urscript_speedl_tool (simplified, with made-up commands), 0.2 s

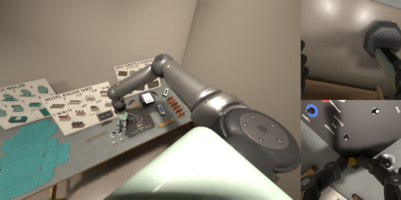R -184 684 379, 1 100 2, -22 2 -97, 12, tips 0 -14 145, 23 82 144, 0 16 148, -23 82 144. L -546 359 -134, 0 100 0, 82 0 57, 126, tips 0 76 145, 23 -74 147, 0 -74 147, -23 -74 147. Base. Head -34 49. Camera 743, 0 75 66, 100 0 0

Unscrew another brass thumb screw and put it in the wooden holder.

right: speedl(in_tool([-0.001, 0.003, 0.002, -0.03, 0.02, 2.16]), a=5)
right: rq_move(219)
right: set_thumb([0.000, -0.012, 0.000])
right: set_index([0.000, 0.000, 0.000])
right: set_middle([0.000, 0.010, -0.001])
right: set_ring([0.000, 0.000, 0.000])
left: speedl(in_tool([0.000, 0.000, 0.000, 0.00, 0.00, 0.00]), a=5)
left: rq_move(0)
left: set_thumb([0.000, 0.000, 0.000])
left: set_index([0.000, 0.000, 0.000])
left: set_middle([0.000, 0.000, 0.000])
left: set_ring([0.000, 0.000, 0.000])
set_base([0.000, 0.000, 0.00])
set_head([0.00, 0.00])
